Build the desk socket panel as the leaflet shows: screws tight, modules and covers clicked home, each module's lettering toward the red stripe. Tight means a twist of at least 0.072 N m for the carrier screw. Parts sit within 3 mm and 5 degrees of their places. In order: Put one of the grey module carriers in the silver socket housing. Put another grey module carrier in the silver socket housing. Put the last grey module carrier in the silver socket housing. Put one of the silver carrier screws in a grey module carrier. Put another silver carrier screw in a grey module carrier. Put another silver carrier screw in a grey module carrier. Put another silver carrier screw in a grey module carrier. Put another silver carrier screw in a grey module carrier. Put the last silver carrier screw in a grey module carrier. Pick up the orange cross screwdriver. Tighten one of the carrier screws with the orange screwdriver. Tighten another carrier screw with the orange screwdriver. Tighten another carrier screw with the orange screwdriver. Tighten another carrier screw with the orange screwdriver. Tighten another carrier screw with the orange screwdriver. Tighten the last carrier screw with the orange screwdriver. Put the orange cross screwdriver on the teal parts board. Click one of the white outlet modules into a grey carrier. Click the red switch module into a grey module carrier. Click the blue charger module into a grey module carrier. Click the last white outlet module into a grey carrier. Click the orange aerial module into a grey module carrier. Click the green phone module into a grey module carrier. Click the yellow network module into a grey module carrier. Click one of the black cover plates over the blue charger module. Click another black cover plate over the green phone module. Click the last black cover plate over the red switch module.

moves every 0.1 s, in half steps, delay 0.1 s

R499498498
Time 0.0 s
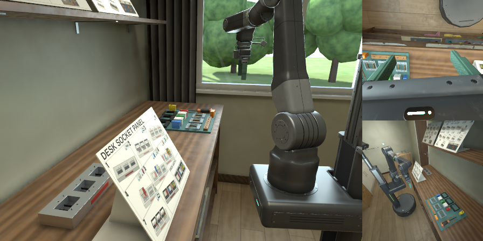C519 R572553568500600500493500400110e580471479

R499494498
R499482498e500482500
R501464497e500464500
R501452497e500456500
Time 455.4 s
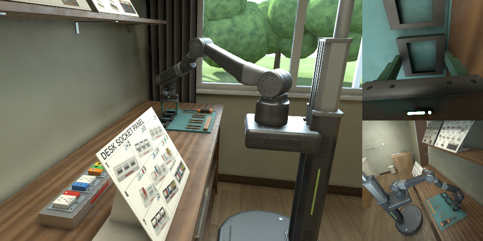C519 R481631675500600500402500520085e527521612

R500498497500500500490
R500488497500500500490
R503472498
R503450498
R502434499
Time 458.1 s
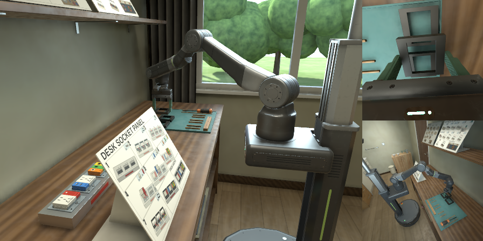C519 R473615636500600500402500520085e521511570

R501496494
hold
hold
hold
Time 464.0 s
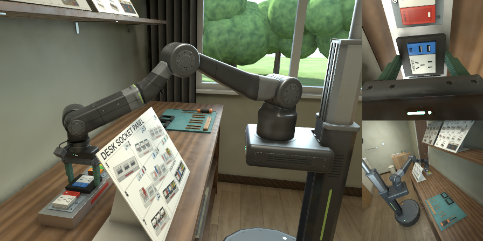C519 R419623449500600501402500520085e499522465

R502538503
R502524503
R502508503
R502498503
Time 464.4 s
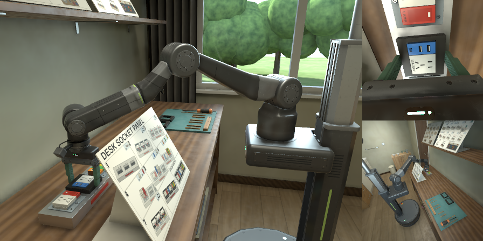C519 R419623449500600501402500520085e499522465

R502492503
hold
hold
R502492503500500500510
hold
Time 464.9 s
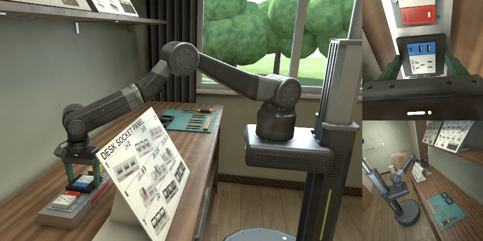C519 R419623449500600501402500520085e500520465

hold
hold
hold
hold
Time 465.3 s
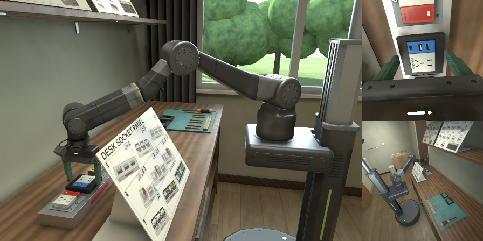C519 R419622450500600501402500520095e500520465

R503498500
hold
hold
R503498500
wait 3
R503482500
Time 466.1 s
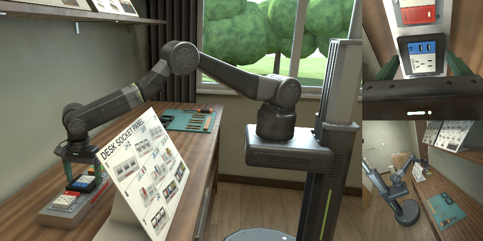C519 R419622449500600501402500520095e500520465

R504468509
R515460546
R527464588
R535476615
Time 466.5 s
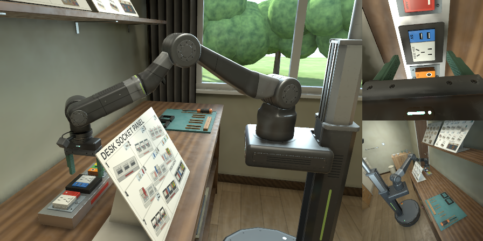C519 R421616456500600501402500520095e501514467

R537490625
R539498626
R539498626
R539498626
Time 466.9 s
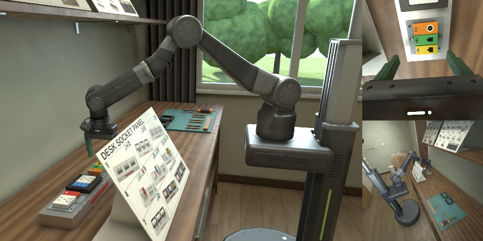C519 R429614483500600500402500520095e504501481

R539498626
R539498626
R539498626
R539498626
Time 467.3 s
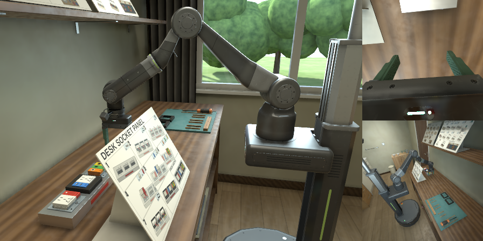C519 R437614511500600500402500520095e505494497

R539498626
R537496625
R537498625
R537498625
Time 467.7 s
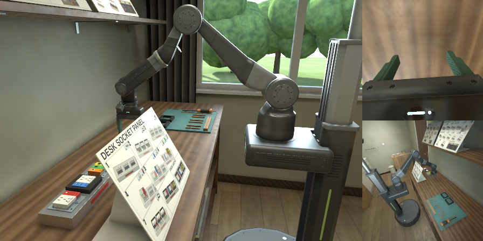C519 R445614539500600500402500520095e508491512

R539498626
R539498626
R537500625
R539500624
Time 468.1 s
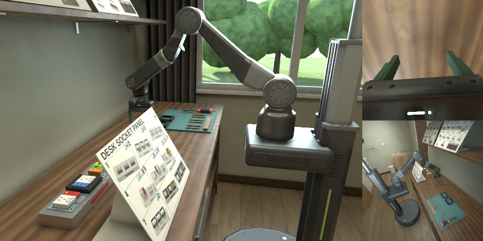C519 R453614567500600500402500520095e511491529

R539498624
R537496625
R537498625
R536498623
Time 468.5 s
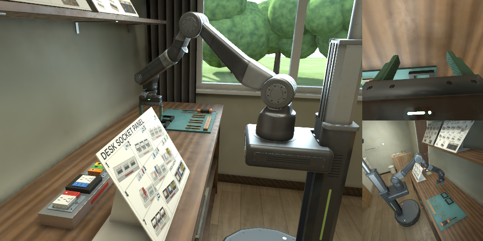C519 R461614595500600500402500520095e515495545

R538498622
R538498622500502500500
R539498624
R537500625
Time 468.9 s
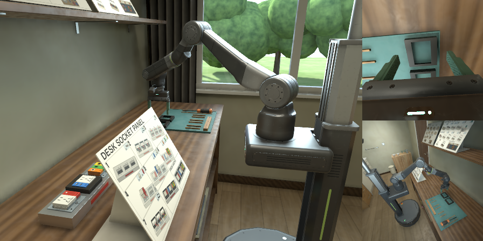C519 R471614626500600499402500521095e520506565

R535506619
R530528603
R525548579
R514546542
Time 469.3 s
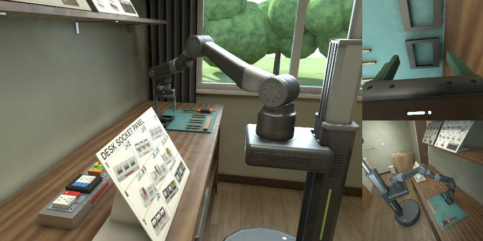C519 R477618647500600499402500521095e523518575

R507530512
R500512497
hold
hold
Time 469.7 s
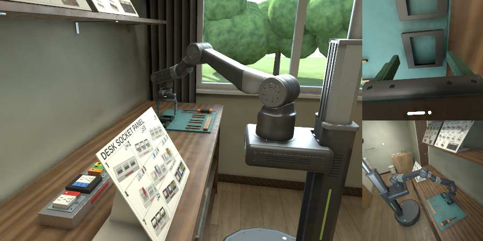C519 R478624651500600500402500521095e523526579

hold
hold
hold
R499496496
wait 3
R499514498
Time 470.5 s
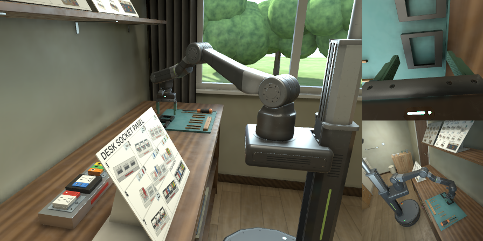C519 R478624650500600500402500521095e523526579

R499528498
R500532497
R500524497
R500512497
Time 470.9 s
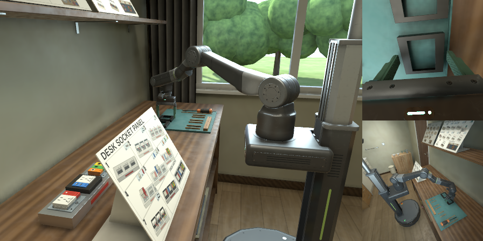C519 R477630650500600500402500521095e522530580

hold
hold
R503496498501500502460
R503496498501500502460
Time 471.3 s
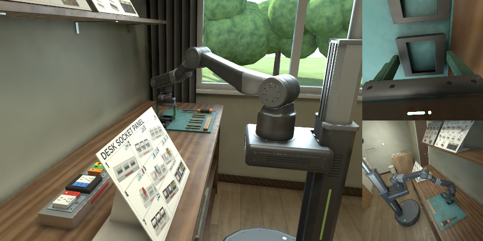C519 R477631650500600500402500521095e522531580

R502498499500500500460
hold
R500498497500500500490
R502498496500500500490
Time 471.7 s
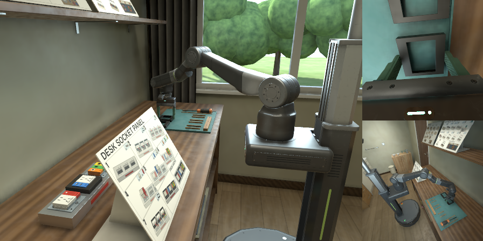C519 R477631650500600500402500521085e522530580

R502492496500500500490
R502456496
R498418491
R488408454
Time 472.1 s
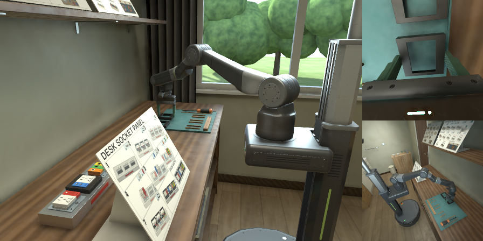C519 R477625650500600500402499521085e522528579

R476428413
R468458386
R466486373
R462498368
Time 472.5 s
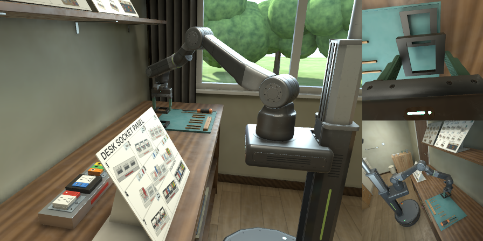C519 R471612630500600501402500521085e521509569

R462498368
R462498368
R464498367
R464498367
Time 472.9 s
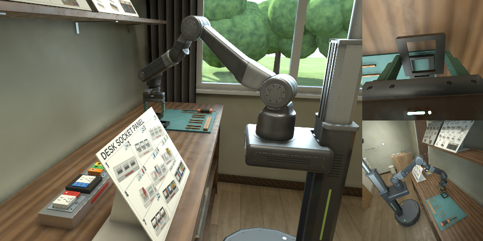C519 R463613602500600501402500521085e517498553

R462498368
R462498368
R462500368
R462498368
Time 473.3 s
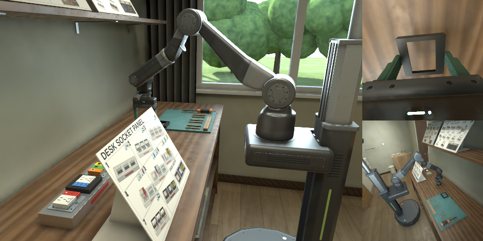C519 R454613573500600501402500521085e512492536

R462498368
R463498370
R463500370
R463500370
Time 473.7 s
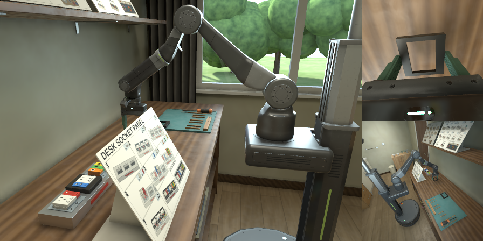C519 R445613544500600501402500521085e509491519

R463498370
R463498370
R462498371
R463500370500498500500
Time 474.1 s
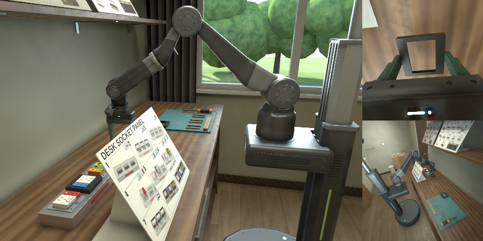C519 R437613514500600501402500521085e506493502

R463500370
R462500371
R464502377
R472512401
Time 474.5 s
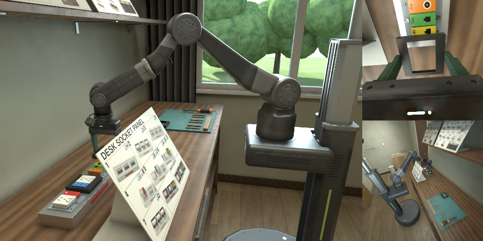C519 R428613486500600501402500520085e504499486

R482520433
R491514469
R498504491
hold
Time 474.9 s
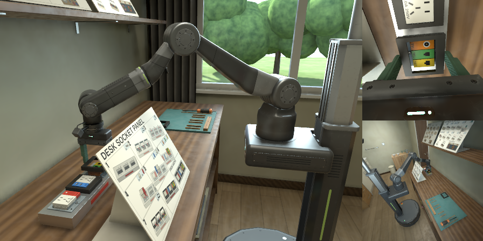C519 R424617473500600501402500520085e502506477

hold
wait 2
R504498505
R503498508
hold
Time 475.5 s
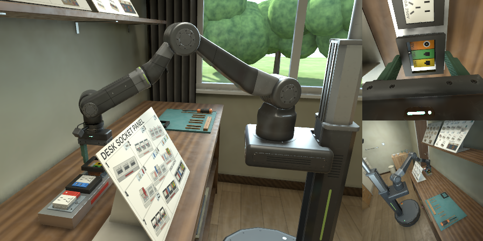C519 R424617473500600501402500520085e502506478

hold
hold
R502512499500502500500
R502528499
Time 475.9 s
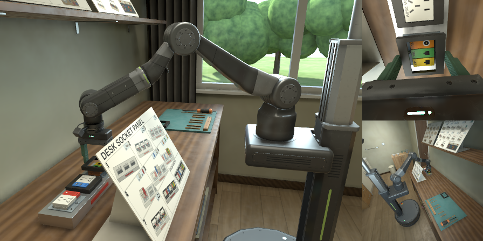C519 R424617474500600501402500520085e502506478

R501530502503502500500
R502522503
R501510502
hold
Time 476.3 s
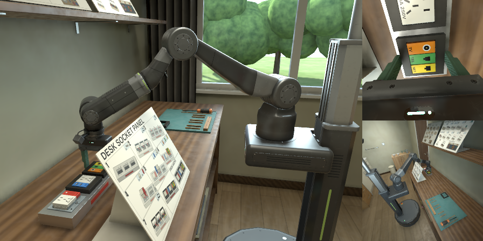C519 R424622473500600502402499521085e500510477

R501504502500500500500
hold
R502506503
R502514503
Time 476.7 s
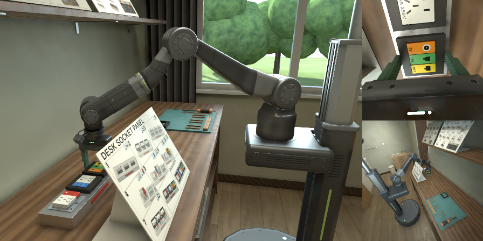C519 R424622473500600501402499521085e500510477

R502524503
R504534502
R504542502
hold
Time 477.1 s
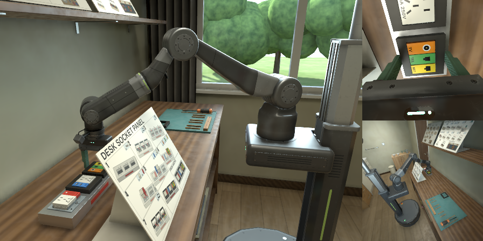C519 R424623473499600501402499521085e499511477

R502538503
R502524503
R502508503
R504498502
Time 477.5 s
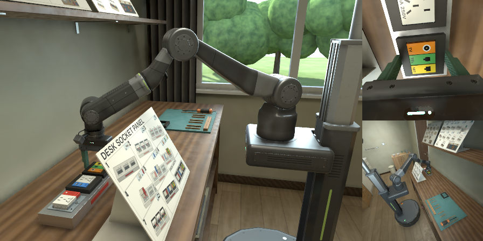C519 R424623473499600501402499521085e500511477

R504492502
R504490502
hold
hold
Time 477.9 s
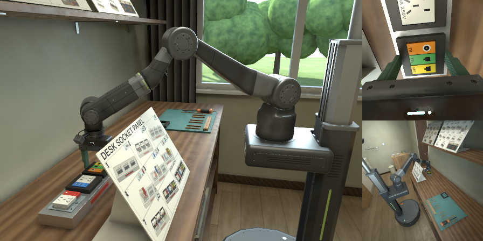C519 R424623473499600501402499521085e500510477

R502490503502502499510
hold
hold
hold
R503500500
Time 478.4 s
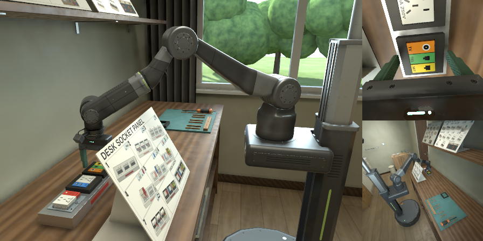C519 R424621474499600501402499522095e500509477

hold
hold
hold
R503476500
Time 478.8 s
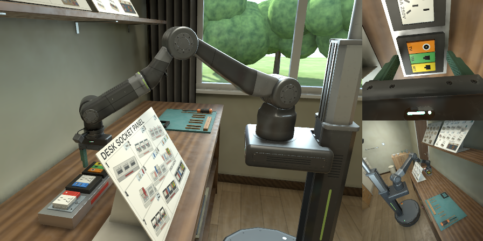C519 R424622473500600502402500522095e500509477

R503458500
R504466502
hold
hold
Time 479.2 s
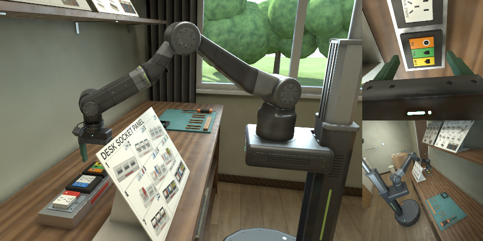C519 R424616473500600502402499522095e502506477

R501500502
hold
hold
B500504500
B500517500
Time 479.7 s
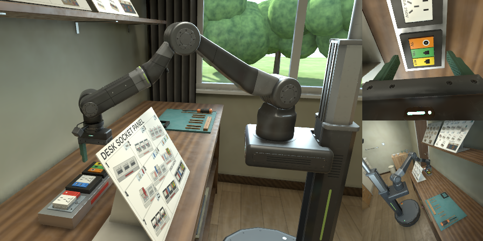C519 R424616473500600502402500522095e502506478

B500532500
B500540500
B500537500
B500523500
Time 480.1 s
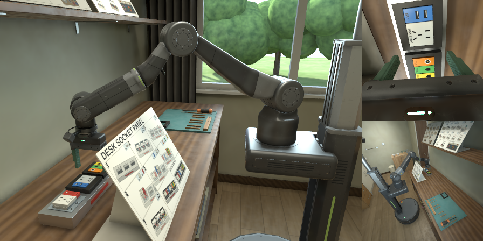C519 R421616460500600502402500522095e499506466

hold
hold
hold
hold
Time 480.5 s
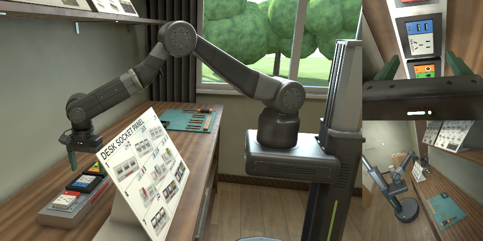C519 R421616457500600501402500522095e498506461

hold
hold
hold
R507498515
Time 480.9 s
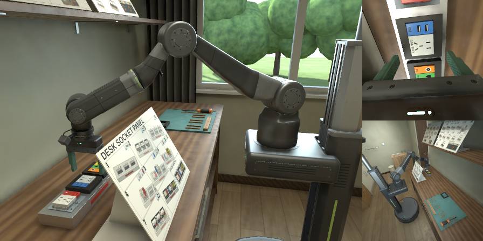C519 R421616456500600502402500522095e498506461

R511498532
R521496564
R530496595
R535496619
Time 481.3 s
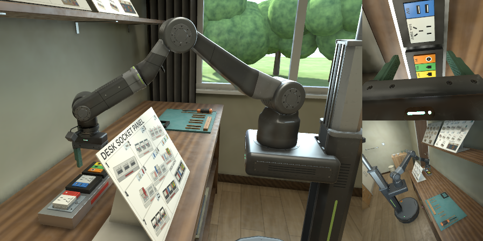C519 R424616467500600502402499522095e499503464

R540498628
R541496630
R541496630
R541496630500498500500
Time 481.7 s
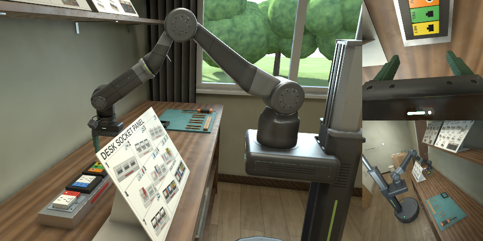C519 R432616494500600501402499522095e501496479

R541496630
R541498630
R540498631
R538496629
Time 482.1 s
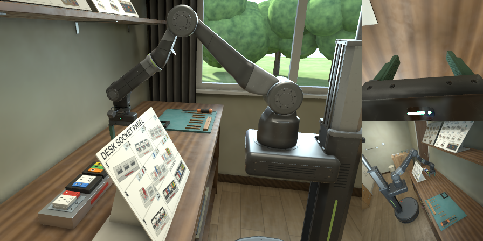C519 R441615523500600501402500521095e503493496

R540496628500500500500
R540496628
R540498628
R540498628
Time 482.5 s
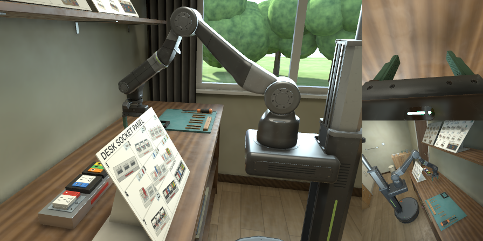C519 R450615555500600500402500521095e507493517

R540498628
R540496628500500500500
R540496628
R540498628
